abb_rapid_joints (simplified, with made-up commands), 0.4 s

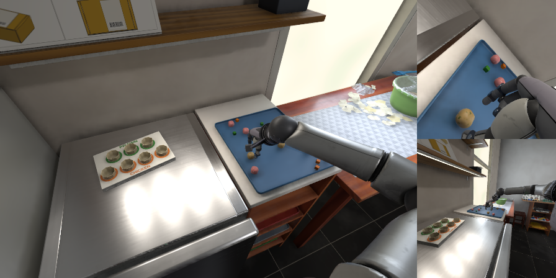R joints 111 86 62 109 -115 -54 43, 493 -352 52, 0 0 -100, 98 -18 0, 28, tips 13 11 105, 13 67 106, 5 36 62, -8 34 55. Torso joints 737. Base. Camera 125 -34 562, 66 -27 -71, -38 -92 0
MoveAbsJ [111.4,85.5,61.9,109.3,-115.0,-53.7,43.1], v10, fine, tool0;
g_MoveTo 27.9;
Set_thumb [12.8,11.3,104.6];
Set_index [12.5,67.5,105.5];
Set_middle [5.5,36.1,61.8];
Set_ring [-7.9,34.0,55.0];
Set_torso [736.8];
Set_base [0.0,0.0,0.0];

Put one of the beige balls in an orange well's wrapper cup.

MoveAbsJ [109.1,84.5,59.6,108.8,-118.0,-49.9,45.5], v80, fine, tool0;
g_MoveTo 12.4;
Set_thumb [12.9,19.5,104.6];
Set_index [12.5,55.2,105.6];
Set_middle [5.5,36.1,61.9];
Set_ring [-7.9,34.0,55.1];
Set_base [-0.1,-0.1,0.0];
